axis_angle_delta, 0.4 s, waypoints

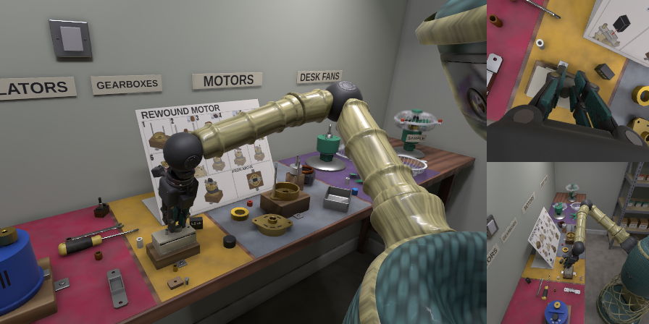R 657 -234 93, 32 -15 -94, -35 -94 3, 19. Camera 175 270 518, 45 -82 -35, -87 -49 2

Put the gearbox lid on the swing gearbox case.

position: 0.0 0.0 -0.4; rotation: -0.45 -0.89 0.00 3.3; gripper: 0.0
